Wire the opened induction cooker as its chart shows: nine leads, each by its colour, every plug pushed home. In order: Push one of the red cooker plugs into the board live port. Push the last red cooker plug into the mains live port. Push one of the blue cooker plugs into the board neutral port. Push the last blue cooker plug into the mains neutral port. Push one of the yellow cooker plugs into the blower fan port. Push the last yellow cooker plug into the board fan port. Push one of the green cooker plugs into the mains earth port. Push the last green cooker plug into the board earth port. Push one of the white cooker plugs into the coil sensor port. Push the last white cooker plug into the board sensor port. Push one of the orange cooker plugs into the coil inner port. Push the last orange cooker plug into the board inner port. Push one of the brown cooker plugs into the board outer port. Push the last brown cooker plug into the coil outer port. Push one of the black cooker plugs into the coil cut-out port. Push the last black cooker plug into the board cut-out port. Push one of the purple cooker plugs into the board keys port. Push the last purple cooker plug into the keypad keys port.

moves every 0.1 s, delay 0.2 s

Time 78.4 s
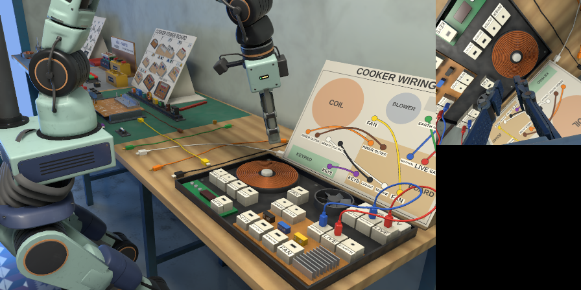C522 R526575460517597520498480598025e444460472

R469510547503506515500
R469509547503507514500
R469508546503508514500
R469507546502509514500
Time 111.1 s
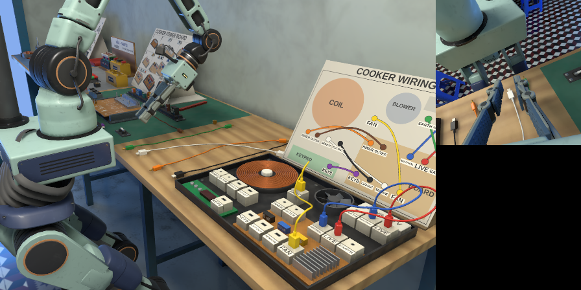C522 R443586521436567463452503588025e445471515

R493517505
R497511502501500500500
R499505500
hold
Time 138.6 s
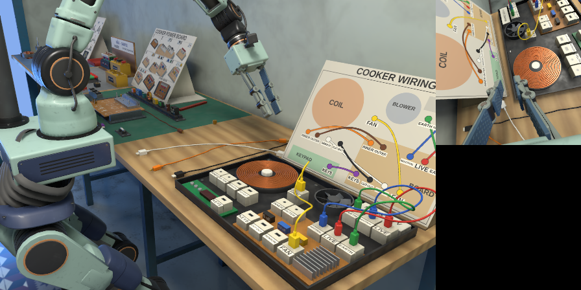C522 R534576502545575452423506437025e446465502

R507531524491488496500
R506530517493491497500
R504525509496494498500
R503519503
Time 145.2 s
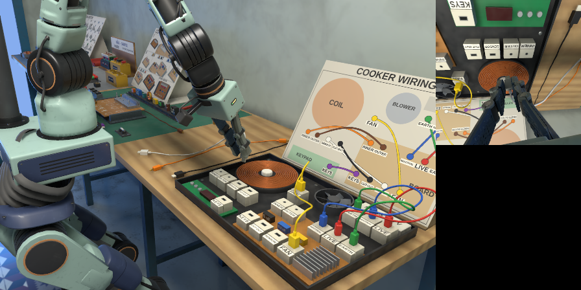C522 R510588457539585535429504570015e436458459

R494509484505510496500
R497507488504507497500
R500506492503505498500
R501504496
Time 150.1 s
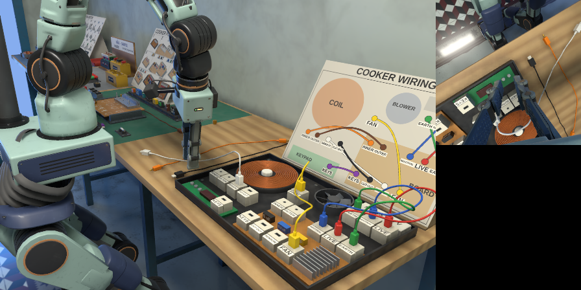C522 R482588457489596525473473592025e435457467

R489498538498512513500
R488496538497512513500
R488495537496512512500
R487494536496512512500
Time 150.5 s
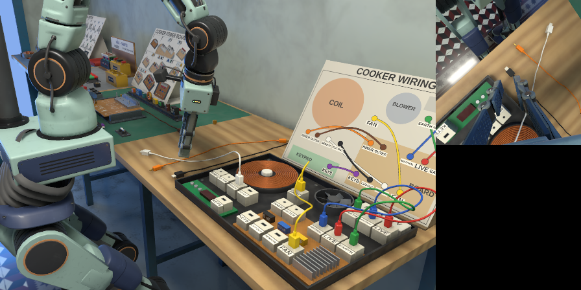C522 R477588473475594524496474597025e437457472

R487493535495512513500
R487494533494512513500
R487495532494511513500
R486498531495510513500
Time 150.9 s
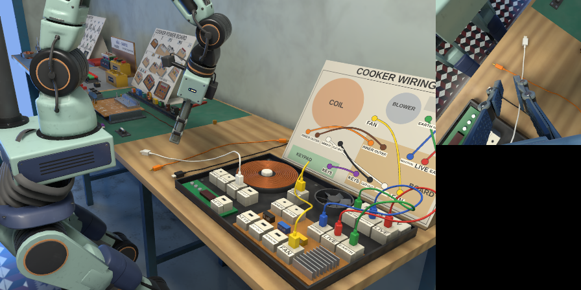C522 R471585488462590521517484597025e438458477

R487504529495510512500
R488512523496508509500
R490518517498506506500
R493518509499504504500
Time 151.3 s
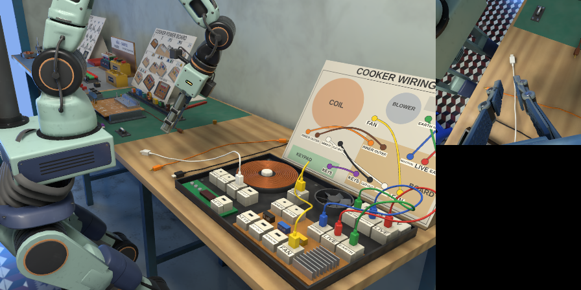C522 R465585501449584520533498594025e444460482

R497514504
R499507501
hold
R500500500
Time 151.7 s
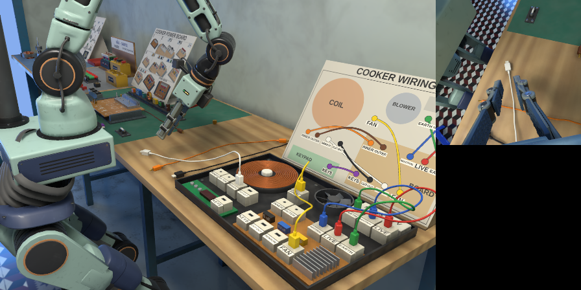C522 R463592505446582520537502593025e450463484

hold
R499501500
R494502502502501503500
R488504505503501507500
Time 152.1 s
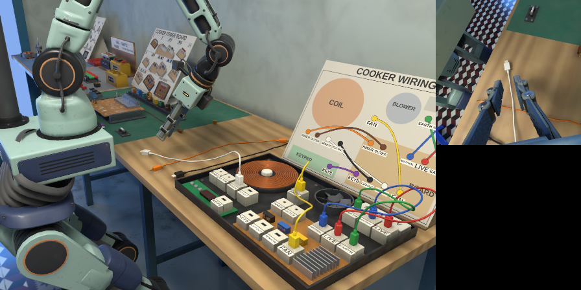C522 R463592505446582521537501593025e450463484

R484508506504502509500
R482511507505502509500
R481515507505503510500
R482519507504502510500
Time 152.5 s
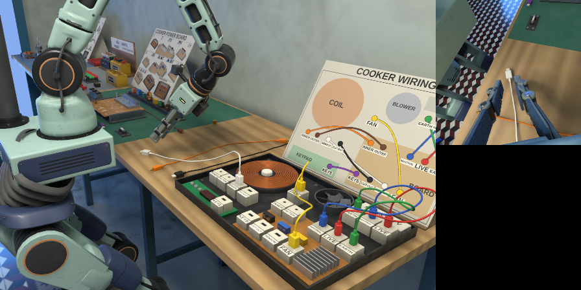C522 R456596507438574527540501592025e457467484

R487521505503502507500
R492520503502501504500
R496516501
R499511501501501500500
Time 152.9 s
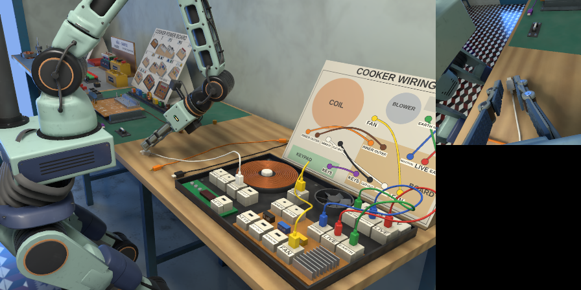C522 R450604509430564532542501591025e469476484

R500505500
R500501499500500500500
R500500500
hold
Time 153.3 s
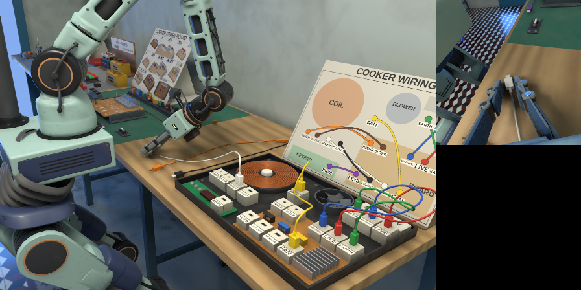C522 R450607509430564533543500590025e471478484

R500500500500500500475
hold
hold
hold
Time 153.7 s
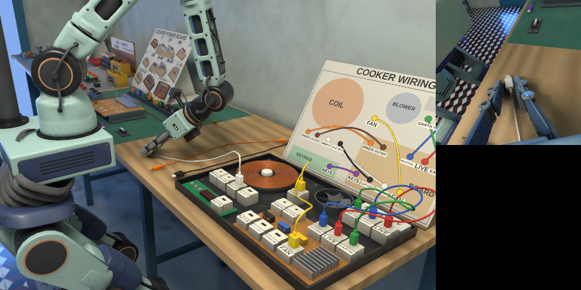C522 R450607510430564532542500591016e471478484

hold
hold
R500498500
R502491497500499499500
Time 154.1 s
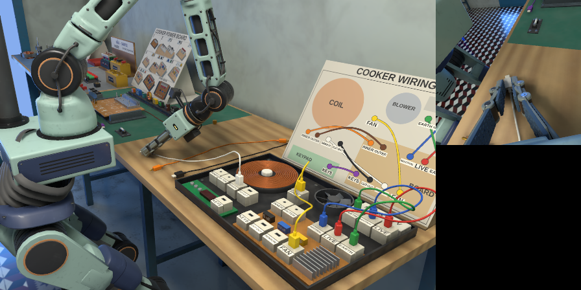C522 R450607510430564532542500591015e471478484

R505482493500498497500
R511476486500496494500
R517475477501494491500
R524478469502492488500
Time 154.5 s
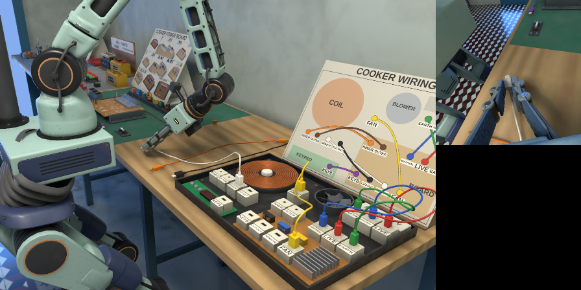C522 R452600506433567530540498592015e464472483

R527482463502491486500
R529485461502491485500
R529488460502490484500
R529489459502490484500
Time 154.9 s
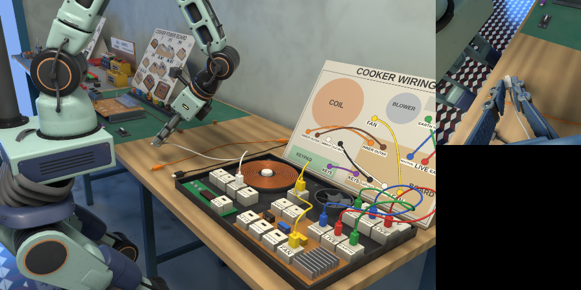C522 R464592491445579526527488596015e452464477

R529489458503491484500
R528490456503491484500
R527490454503490484500
R525491453502490485500
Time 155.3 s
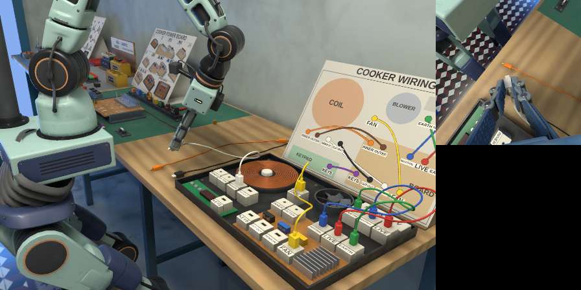C522 R476587473462589524509478597015e445460471

R523491452501490485500
R520492452501490485500
R519492450501490484500
R518493451501490484500
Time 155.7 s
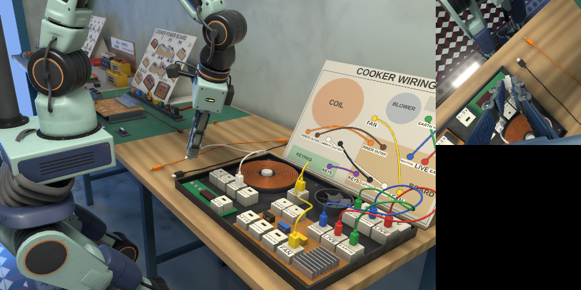C522 R487583453479595523489474596015e441459466

R518493452501491484500
R519493454501492484500
R519494455501493483500
R518495458501494482500
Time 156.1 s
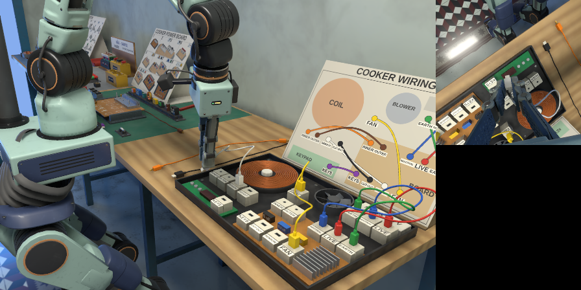C522 R495580432499597524470477592015e440460459

R518495460501494482500
R519495462501495482500
R519496465501496482500
R518498467501496481500e496509472
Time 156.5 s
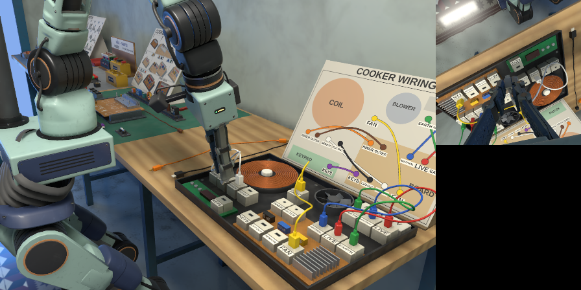C522 R504578414522593528457484589015e441462449

R518499467501496481500
R518503467502496481500
R518509471503495483500
R516523480502496487500
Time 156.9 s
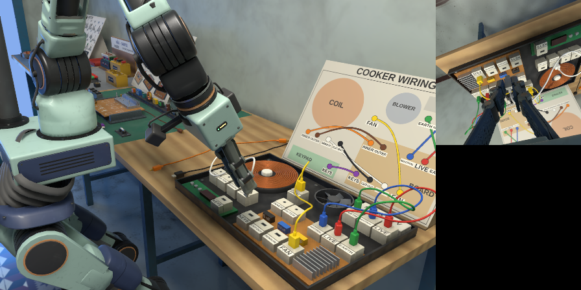C522 R512578400544583533448494585015e441468436

R514534492501498493500
R514532504500500497500
R515523509
R514513511
